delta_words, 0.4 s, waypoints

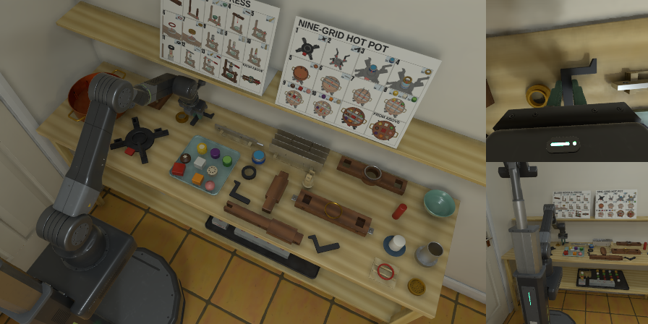R -198 1306 1065, 9 98 19, 89 0 -46, 19. Base. Camera 1336, 0 85 53, 100 0 0

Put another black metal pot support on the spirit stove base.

R left 68 up 26 near 27 tipnear 1 ccw 24 tipright 1 close 19 B500500500
